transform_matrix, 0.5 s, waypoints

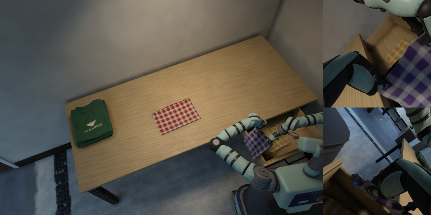R 363 24 876, -1 3 -100, -22 98 3, 0, tips 13 29 104, 18 41 105, 5 42 105. L 476 51 876, -1 2 -100, -27 96 2, 0, tips 14 -24 104, 18 -36 103, 4 -36 104. Base. Camera -125 698 2394, 51 0 -86, -15 -99 -9
right matrix: -0.976 -0.219 -0.008 0.363 -0.219 0.975 0.034 0.024 0.001 0.035 -0.999 0.876; gripper: 0.000; thumb: 0.013 0.029 0.104; index: 0.018 0.041 0.105; middle: 0.005 0.042 0.105
left matrix: -0.964 -0.267 -0.009 0.476 -0.267 0.964 0.017 0.051 0.004 0.019 -1.000 0.876; gripper: 0.000; thumb: 0.014 -0.024 0.104; index: 0.018 -0.036 0.103; middle: 0.004 -0.036 0.104
base: 0.000 0.000 0.000

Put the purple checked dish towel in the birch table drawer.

right matrix: -0.977 -0.211 -0.021 0.395 -0.212 0.972 0.101 -0.130 -0.001 0.103 -0.995 0.751; thumb: 0.016 0.061 0.089; index: 0.015 0.021 0.094; middle: 0.004 0.032 0.100
left matrix: -0.963 -0.266 -0.041 0.510 -0.269 0.950 0.157 -0.104 -0.003 0.162 -0.987 0.751; thumb: 0.016 -0.053 0.091; index: 0.014 -0.019 0.093; middle: 0.005 -0.028 0.099
